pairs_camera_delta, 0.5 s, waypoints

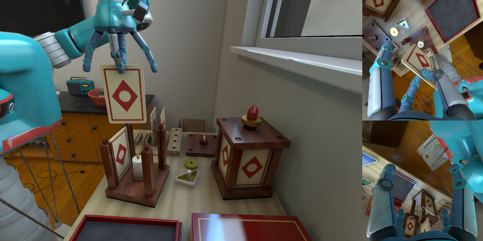R -377 -41 263, -3 90 43, 25 -41 88, 126, tips 0 -73 123, 72 0 123, 0 72 123, -72 0 123. L -138 -121 396, -2 90 44, 8 44 -90, 0, tips 0 4 123, 75 0 122, 0 -6 123, -76 0 121. Base. Camera 427, 2 -90 -43

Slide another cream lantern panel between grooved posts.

R: position x=-1 y=+0 z=+0 rotation rx=-0.1 ry=+0.2 rz=+0.2 | L: position x=+2 y=+34 z=-39 rotation rx=-0.6 ry=+15.1 rz=+7.1 thumb thumb_x=+0 thumb_y=-21 thumb_z=-16 index index_x=+0 index_y=+0 index_z=+0 middle middle_x=+0 middle_y=+29 middle_z=-24 ring ring_x=+0 ring_y=+0 ring_z=+0
